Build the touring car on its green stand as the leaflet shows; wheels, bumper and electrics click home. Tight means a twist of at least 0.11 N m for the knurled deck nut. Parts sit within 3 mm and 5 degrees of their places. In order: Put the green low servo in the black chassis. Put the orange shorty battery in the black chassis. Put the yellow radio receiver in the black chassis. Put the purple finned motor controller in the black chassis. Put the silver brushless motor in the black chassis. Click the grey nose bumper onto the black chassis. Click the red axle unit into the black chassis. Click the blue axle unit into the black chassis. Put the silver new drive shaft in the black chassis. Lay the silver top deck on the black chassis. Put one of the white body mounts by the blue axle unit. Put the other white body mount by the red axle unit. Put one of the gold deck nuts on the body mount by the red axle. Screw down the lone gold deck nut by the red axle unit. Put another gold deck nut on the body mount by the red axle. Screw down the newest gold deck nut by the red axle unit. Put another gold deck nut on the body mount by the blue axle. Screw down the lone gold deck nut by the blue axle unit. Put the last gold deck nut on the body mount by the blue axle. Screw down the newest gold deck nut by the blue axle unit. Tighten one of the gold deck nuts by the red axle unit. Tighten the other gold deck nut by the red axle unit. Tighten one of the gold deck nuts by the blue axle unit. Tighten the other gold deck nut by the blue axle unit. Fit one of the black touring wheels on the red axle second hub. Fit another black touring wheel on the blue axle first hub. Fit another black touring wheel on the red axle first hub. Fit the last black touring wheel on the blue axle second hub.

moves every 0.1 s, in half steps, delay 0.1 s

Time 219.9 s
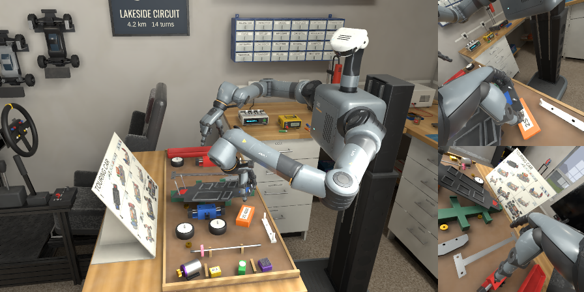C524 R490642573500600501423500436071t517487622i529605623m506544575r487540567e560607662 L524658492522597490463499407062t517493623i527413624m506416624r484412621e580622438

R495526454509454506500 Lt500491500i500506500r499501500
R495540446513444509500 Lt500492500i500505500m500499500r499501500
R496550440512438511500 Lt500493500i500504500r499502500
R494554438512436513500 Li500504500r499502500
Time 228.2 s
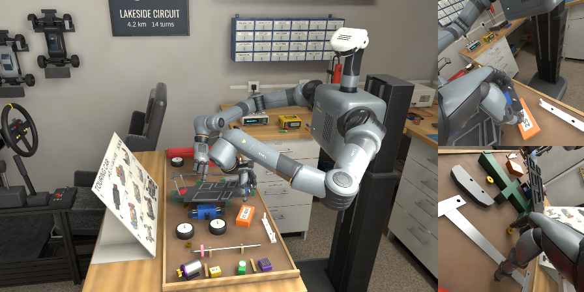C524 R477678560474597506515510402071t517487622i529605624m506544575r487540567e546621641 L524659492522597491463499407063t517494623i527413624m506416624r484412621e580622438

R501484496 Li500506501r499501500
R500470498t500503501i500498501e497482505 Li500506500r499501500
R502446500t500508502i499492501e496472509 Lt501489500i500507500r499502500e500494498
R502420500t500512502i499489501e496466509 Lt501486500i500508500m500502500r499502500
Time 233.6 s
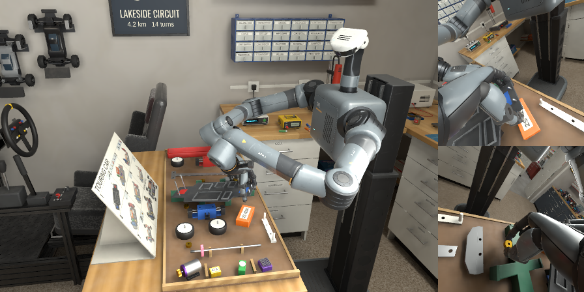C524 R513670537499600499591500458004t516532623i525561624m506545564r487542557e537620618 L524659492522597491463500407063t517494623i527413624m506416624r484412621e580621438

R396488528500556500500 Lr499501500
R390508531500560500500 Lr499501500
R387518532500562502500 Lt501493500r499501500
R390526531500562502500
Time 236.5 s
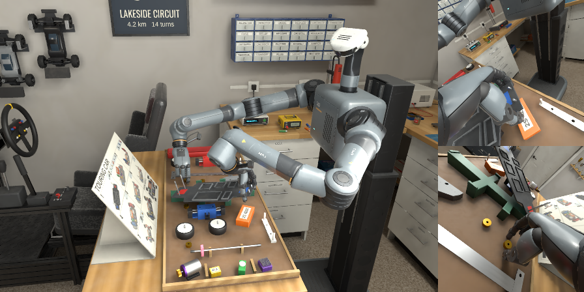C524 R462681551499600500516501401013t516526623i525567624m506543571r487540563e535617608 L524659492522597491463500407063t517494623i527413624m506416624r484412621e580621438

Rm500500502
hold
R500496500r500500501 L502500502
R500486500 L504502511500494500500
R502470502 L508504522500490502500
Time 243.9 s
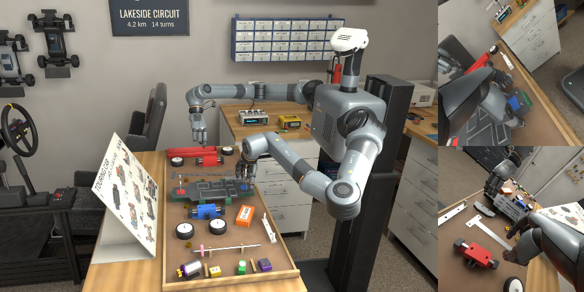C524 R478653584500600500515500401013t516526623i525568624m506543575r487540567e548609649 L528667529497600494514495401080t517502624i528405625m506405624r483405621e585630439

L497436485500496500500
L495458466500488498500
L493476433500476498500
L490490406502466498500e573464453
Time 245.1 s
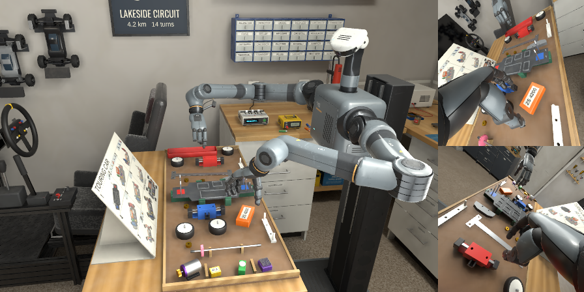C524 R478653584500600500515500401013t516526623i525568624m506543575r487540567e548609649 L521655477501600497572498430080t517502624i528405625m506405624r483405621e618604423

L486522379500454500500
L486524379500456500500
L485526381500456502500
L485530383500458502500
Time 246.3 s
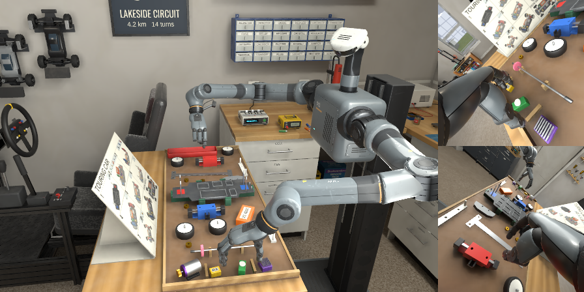C524 R478653584499600500515500401013t516526623i525568624m506543575r487540567e549609649 L515670425500600500599500488080t517502624i528405625m506405624r483405621e627604423

L500500500
Lt500501500i500499500m500499500r500502500
Lt500505500i500495500m500496501r502519498
Lt500508499i501494500m500492501r503541484
Lt500509498i501492499m500490500r504550460
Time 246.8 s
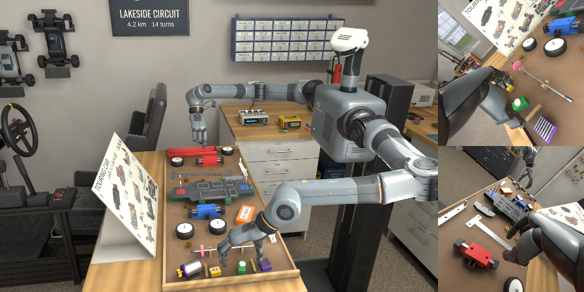C524 R478653584499600500515500401013t516526623i525568624m506543575r487540567e548609649 L515670425500600500599500488083t516503624i528403625m506404624r483409621e626604423

Lt501507499i501493499m500492500r502536450
Lm500495499
Lt500502500
Lr500500495
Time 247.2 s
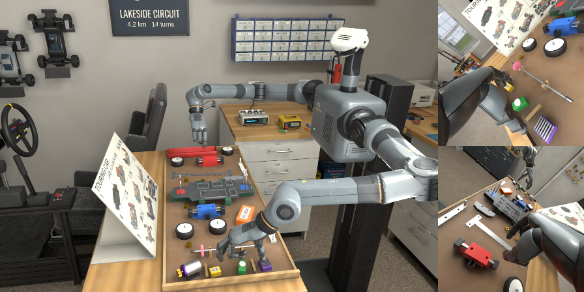C524 R478653584499600500515500401013t516526623i525568624m506543575r487540567e548609649 L515670425500600499599500488096t517512622i529394623m506394625r487460572e626604423

hold
hold
L500502500t500498500i500502500m500502500
Lt500493502i499507501m500508500
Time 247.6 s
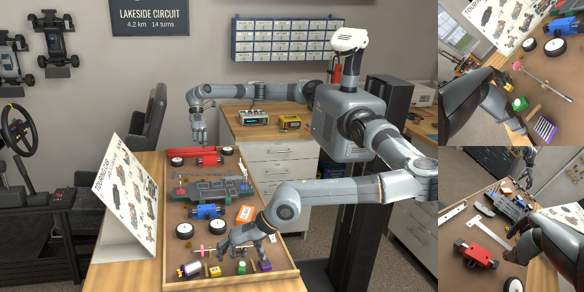C524 R478653584499600500515500401013t516526623i525568624m506543575r487540567e548609649 L515670425500600499599500488096t517512622i529396624m506393624r487460567e626604423

L500504500t500489501i499511500m500513500
L500504500t500485501i499509499m500513500
L502504500t500487500m500513500
L502504500t500488500i499506499m500512500
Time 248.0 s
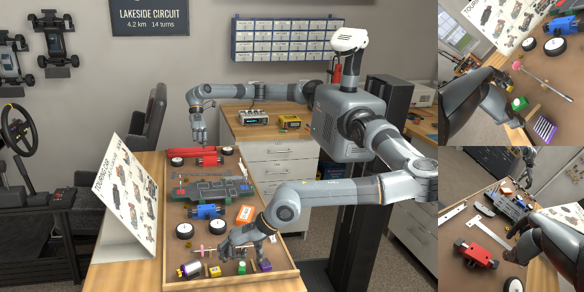C524 R478653584499600500515500401013t516526623i525568624m506543575r487540567e548609649 L515671425500600499599500488075t517499624i528409625m506406624r487460567e626605423

L500504500t500487500i499510500m500512500
L500504500t500487500i499512500m500512500
L500504500t500488500i499512500m500512500
L502504500t500501500i500501500m500501500
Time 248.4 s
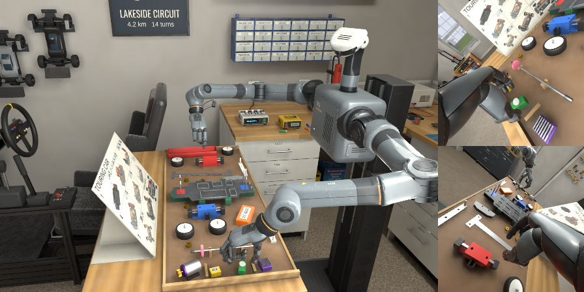C524 R478653584499600500515500401013t516526623i525568624m506543575r487540567e549609649 L515672425500600500599500488048t517485624i527420625m506421624r487460567e626605423

L500504498t500493499i500504499m500503499r500500498
L500504498t500501500i500502500m500502500r500500499
L500504500t500497500i500505500m500504500
L500504500t500498501i500504501m500503501r500500501
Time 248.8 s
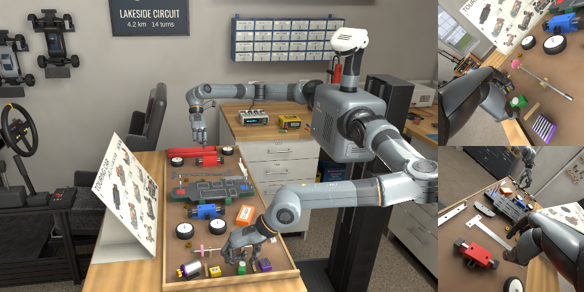C524 R478653584499600500515500401013t516526623i525568624m506543575r487540567e549609649 L515673425500600500599500488039t517481623i526424624m506426624r487460566e626606424

L500504500t501488498i500505499m500504499r500500499
L500504500t500499500i500502500m500501500r500500501
Lt500501500
L502502500r500500501
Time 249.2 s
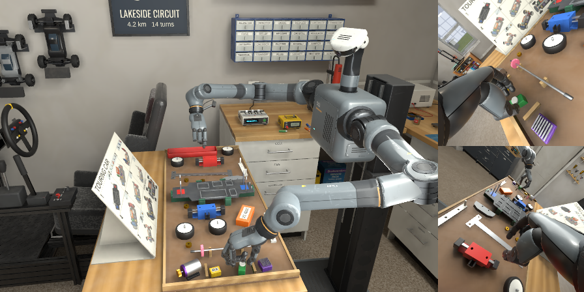C524 R478653584499600500515500401013t516526623i525568624m506543575r487540567e549609649 L515674425500600499599500488030t517475623i526429624m506429624r487460566e626607424

L502504500
L500504500
L500504500
L500506500
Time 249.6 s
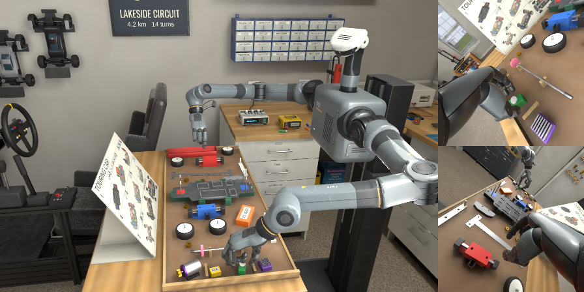C524 R478653584499600500515500401013t516526623i525568624m506543575r487540567e548609649 L515675425500600499599500488034t517479624i526428625m506428624r487460567e626607424

L500518500
L500526500
L500520500
hold
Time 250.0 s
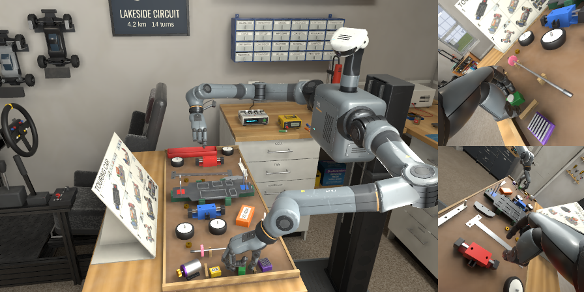C524 R478653584499600500515500401013t516526623i525568624m506543575r487540567e549609649 L515679425500600500599500488034t517479624i526428625m506428624r487460567e626609424

hold
Lt500497500i500503500m500502500
Lt500491500i499508500m500508500
Lt500488500i499512500m500511500
Lt500494500i499506500m500506500
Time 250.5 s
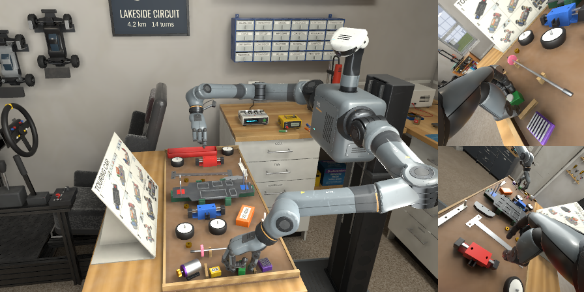C524 R478653584499600500515500401013t516526623i525568624m506543575r487540567e549609649 L515679425500600499599500488029t517476624i526431625m506430624r487460567e626610424

Lt501492498i500504499m500503499r500500499
Lt502481493i499508496m500507496r500500497
Lt503470488i499514495m500513494
Lt503471488i499516494r500500497
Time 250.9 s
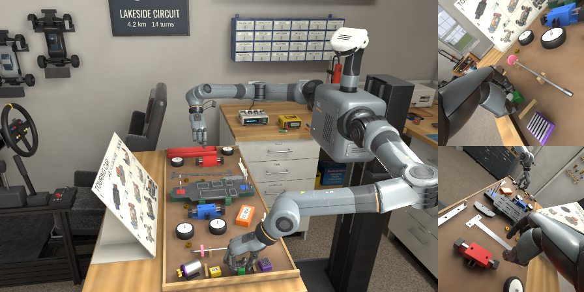C524 R478653584499600500515500401013t516526623i525568624m506543575r487540567e549609649 L515679425500600499599500488016t517469623i525437624m506436624r487460566e626610424

Lm500514494r500500497
Li499516494r500500497
Lr500500497
Lr500500497
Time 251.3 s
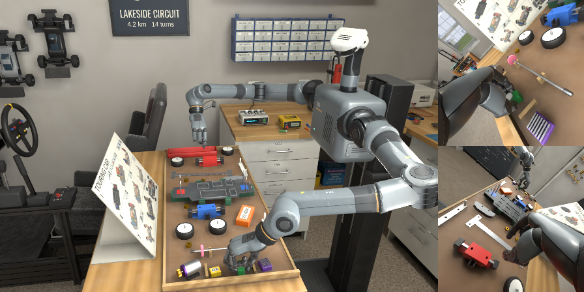C524 R478653584499600500515500401013t516526623i525568624m506543575r487540567e548609649 L515679425500600499599500488014t517467623i525437624m506437624r487460562e626610424

hold
L502496500r500499497
L502486500
L499474504
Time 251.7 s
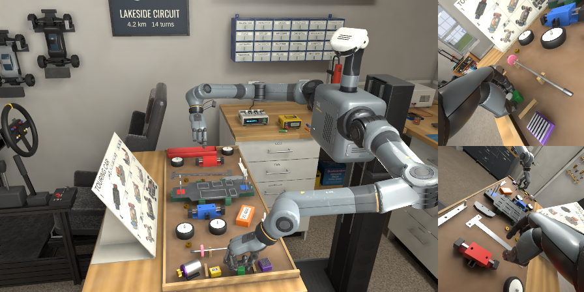C524 R478653584500600500515500401013t516526623i525568624m506543575r487540567e548609649 L515679425500600500599500488014t517467623i525437624m506437624r487460559e626610424

L498460520r500499499
L500452541500498500500
L500456571500494500500
L498464600500492500500
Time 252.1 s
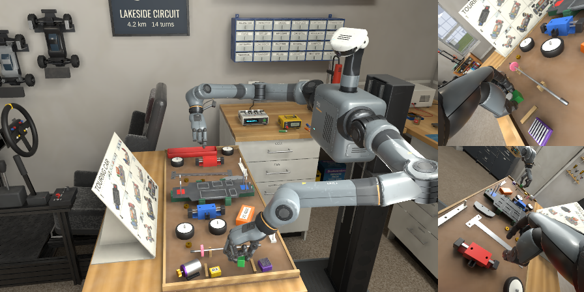C524 R478653584500600500515500401013t516526623i525568624m506543575r487540567e548609649 L515671429500600500599500489014t517467623i525437624m506437624r487458557e627605424

L497472616500490500500
L496480620500490500500
L494486619502490500500
L494488619502490500500
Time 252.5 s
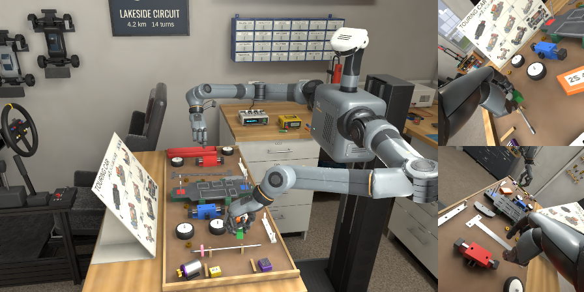C524 R478653584499600500515500401013t516526623i525568624m506543575r487540567e548609649 L515665453500600499600500496014t517467623i525437624m506437624r487458557e624607423

L496490622502490498500
L496492622500492498500
L496496622500492500500
L495498624500490500500
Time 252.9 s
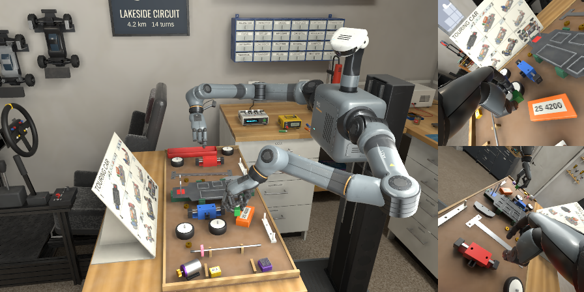C524 R478653584499600500515500401013t516526623i525568624m506543575r487540567e548609649 L513662482500600500600500504014t517467623i525437624m506437624r487458557e608623428

L498500622502490500500
L497504618500492500500
L497510606500492500500
L499514587500494500500
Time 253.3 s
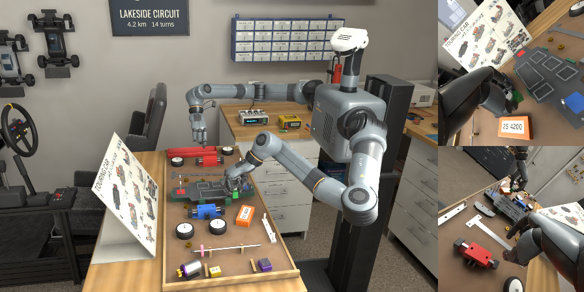C524 R478653584499600500515500401013t516526623i525568624m506543575r487540567e549609649 L513663507500600500599500511014t517467623i525437624m506437624r487458557e589636440

L499516555500496500500
L499516526
L500512508
L502506502502500500500
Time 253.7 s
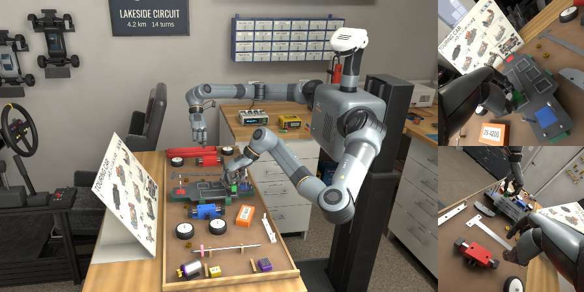C524 R478653584499600500515500401013t516526623i525568624m506543575r487540567e549609649 L512666518500600500599500514014t517467623i525437624m506437624r487458557e584640446

hold
hold
L500498500
hold
hold
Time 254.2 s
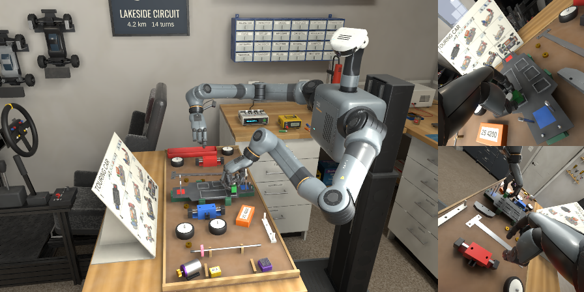C524 R478653584500600500515500401013t516526623i525568624m506543575r487540567e548609649 L512667518500600500599500514014t517467623i525437624m506437624r487458557e584640446

hold
L500504500
L500508502
L500510502
L500510500
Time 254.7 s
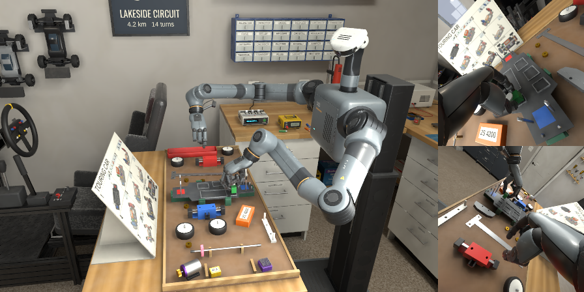C524 R478653584500600500515500401013t516526623i525568624m506543575r487540567e548609649 L512668518500600500599500514014t517467623i525437624m506437624r487458557e584640446

L500510500
L500508500
hold
hold
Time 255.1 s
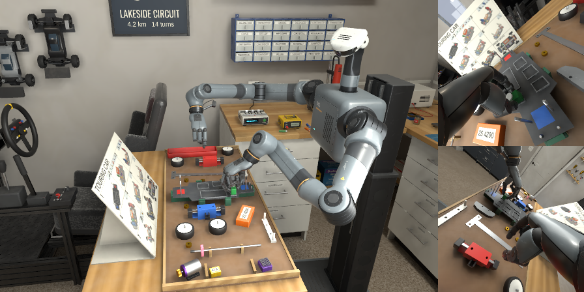C524 R478653584499600500515500401013t516526623i525568624m506543575r487540567e548609649 L512669518499600501599500514014t517467623i525437624m506437624r487458557e585641446

L500510500t506468485i498518493m500516492r500499500
L500518498t506465482i498520492m500518491
L502522500t506464482
L502526500i498520492m500518491
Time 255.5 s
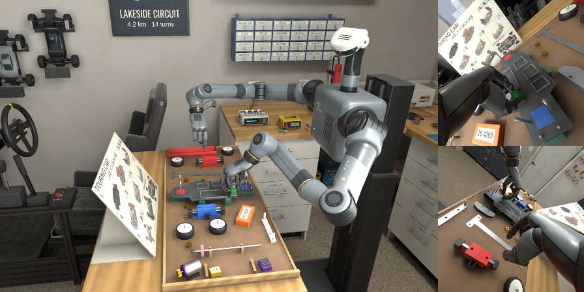C524 R478653584499600500515500401013t516526623i525568624m506543575r487540567e548609649 L512670518499600501599501514013t517467623i525437624m506437624r486457557e585641446

L500528500
hold
hold
L500512500
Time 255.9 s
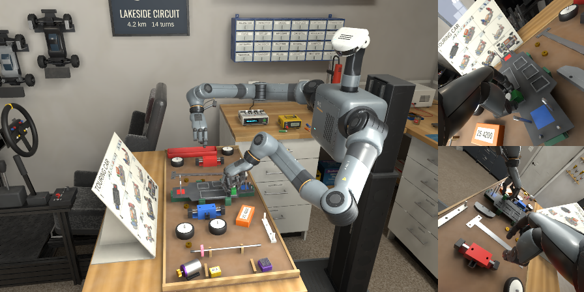C524 R478652584499600500515500401013t516526623i525568624m506543575r487540567e548609649 L512670518498600501599502514013t516467622i525437624m506437624r486457557e586641446

L500500500t504472488i499515495m500514494e495494497
L500498500498500498500t501490497i500505499m500505498
Lt500501500i500499500m500499500
Lt500501500i500499500m500499500
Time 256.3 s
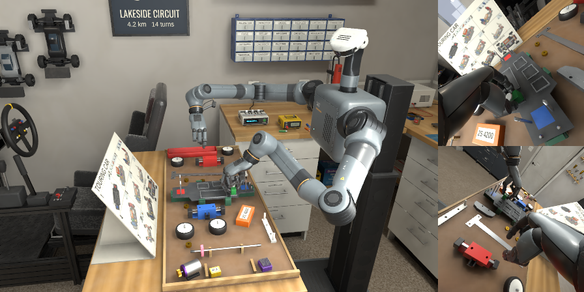C524 R478653584500600500515500401013t516526623i525568624m506543575r487540567e549609649 L512669518499600501599501514015t516468623i525437624m506436624r486457557e585641446

Lt500501500i500498500m500498500
Lt500501500i500498500m500498500
Lt500502500i500498500
hold
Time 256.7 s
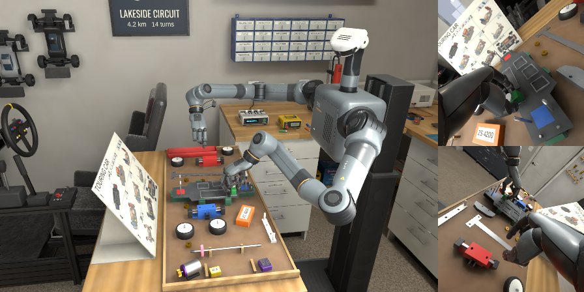C524 R478653584499600500515500401013t516526623i525568624m506543575r487540567e549609649 L512670518499600500599500514020t516470623i525434624m506433624r486457557e585641446

R500500500 L500496500i500501500m500500499
L500478500t500502500i500501500m500501500r500502504
L500462500t500502500i500499500m500500501r500501505
L500464500m500499501r500501505
L500478500r500501505
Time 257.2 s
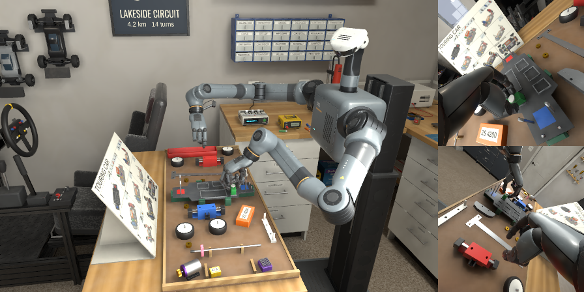C524 R478653584500600500515500401013t516526623i525568624m506543575r487540567e548609649 L512665518499600500599501514022t516472623i525434624m506434624r487459560e583640446

L500488500r500501505
L500496500t501501501
hold
Lt501498500i500501500m500503500r500500501
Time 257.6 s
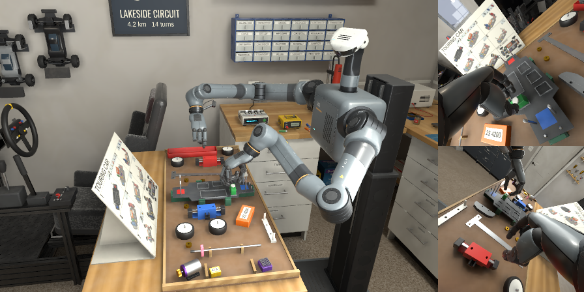C524 R478653584499600500515500401013t516526623i525568624m506543575r487540567e548609649 L512662518499600500599501514025t517474623i525433624m506433625r487459566e582639446

Lt500495500i500504500m500505500
Lt500494500m500505500
Li500504500m500505500
Lt500496500i500504500m500505500
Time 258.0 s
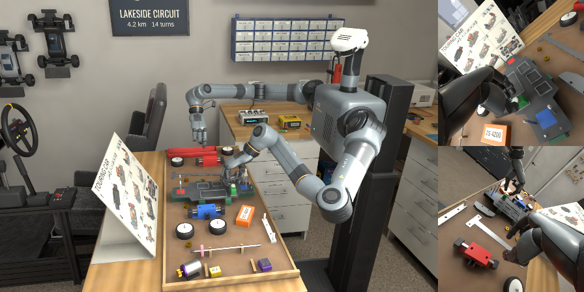C524 R478653584499600500515500401013t516526623i525568624m506543575r487540567e548609649 L512662518499600500599501514016t517469624i525436624m506437625r487460567e582639446

Lt500495500i500504500m500505500
Lt500495500i500504500m500504500
Li500504500
Lt500497499i500501500m500502499
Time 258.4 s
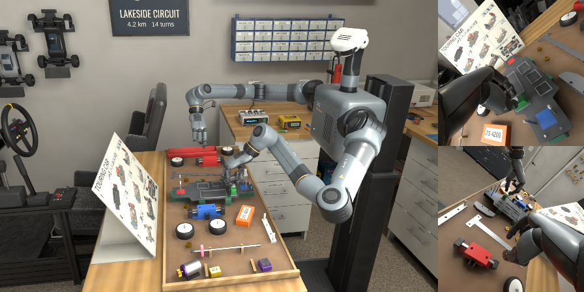C524 R478653584500600500515500401013t516526623i525568624m506543575r487540567e548609649 L512662518499600500599500514006t517464624i525440624m506443625r487460567e582639446

Lt501488496i500505498m500506497r500500498
L500502500t500498499i500501500m500501499r500501500
L500506500t500502501i500501501m500499501
L500512500r500500501
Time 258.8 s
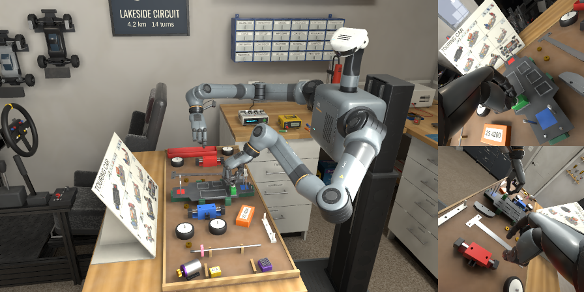C524 R478653584500600500515500401013t516526623i525568624m506543575r487540567e548609649 L512663518499600500599501514000t517458622i524443624m506446623r487460566e582639446

L500514500
L500516500
L502520500m500498501
L502524500t500502500
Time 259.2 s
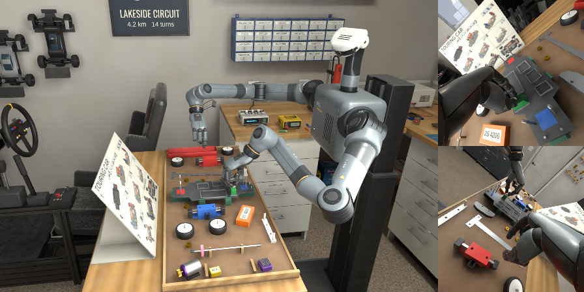C524 R478653584499600500515500401013t516526623i525568624m506543575r487540567e548609649 L512664518498600500599502514001t517462623i524443625m506445623r487460566e583639446

L502526500m500497502
hold
Lt499502501m500496503
hold
Li500500499
L502528500t499503501m500495504
L500532500
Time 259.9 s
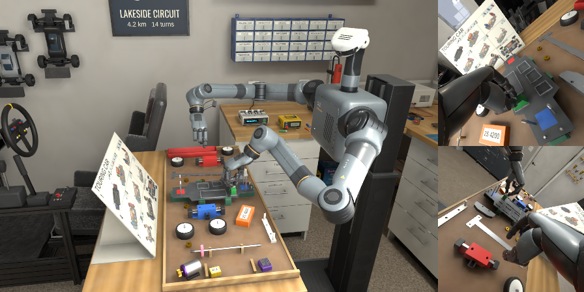C524 R478653584499600500515500401013t516526623i525568624m506543575r487540567e548609649 L512664518498600500599502514001t517462623i524443625m506445623r487460567e583640446

Lm500494504
hold
Li500500501m500493505
Lt500504501
L502534500m500492505
L502538500
L502540500m500491506
